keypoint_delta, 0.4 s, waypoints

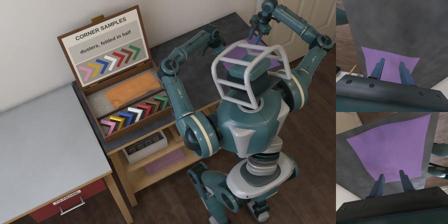R 325 1413 1378, -29 95 -13, 42 1 -91, 40. L 154 1421 1284, 26 96 12, -41 0 91, 40. Base. Camera 1521, -6 83 56, 100 8 0

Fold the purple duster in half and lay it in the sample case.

R579523523500499502499499501 L536514512502499503503500503 B500500500
